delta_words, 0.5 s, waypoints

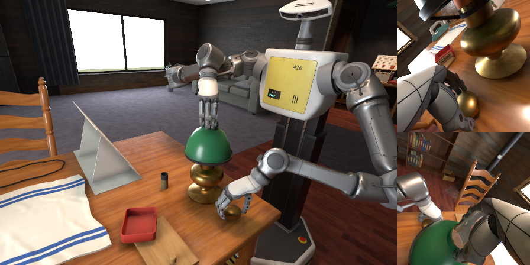R 54 255 686, 2 100 0, -6 1 -100, 50, tips 13 17 134, 26 83 135, 7 83 135, -11 77 131. L 148 533 569, 0 100 0, 99 0 15, 61, tips 13 -14 134, 25 -90 136, 7 -91 135, -11 -92 132. Base. Camera 1317, 2 40 92, 100 -5 0

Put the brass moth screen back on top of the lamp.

R right 1 down 1 open 4t500498499i500503500m500503500r500502500 L down 2 cw 1 close 23t501485498i499510499m500508499r500511500 B500500500
